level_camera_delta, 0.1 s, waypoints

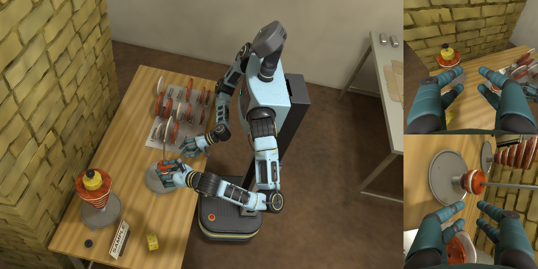R 51 1382 966, -82 54 -20, -52 -84 -14, 20, tips 19 -18 131, 19 18 131, -19 18 131, -19 -19 131. L -33 1091 669, -73 48 49, 56 0 83, 26, tips 19 21 131, 19 -21 131, -19 -21 131, -19 21 131. Base. Camera 1531, 8 78 62, 99 -10 0

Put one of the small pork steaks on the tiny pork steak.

R523501547508512482502t500500499i500501500m500500500r500501500 L500500501498499501499t500500500i500500499m500500500r500500500 B500500500
